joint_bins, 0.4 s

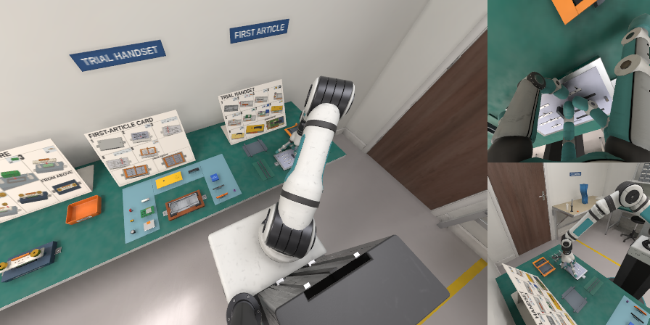R joints 45 48 92 1 43 130, 469 -397 19, -2 4 -100, -100 -8 2, 12, tips 0 -14 132, 110 -35 132, 8 12 132, -8 12 132, -110 -35 132. Torso joints 681. Base. Camera 8 154 817, 52 -24 -82, -41 -91 0

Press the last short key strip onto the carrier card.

130 130 127 118 132 146 20 128 128 128 127 128 128 128 128 128 128 128 128 128 128 128 128 128 128 128
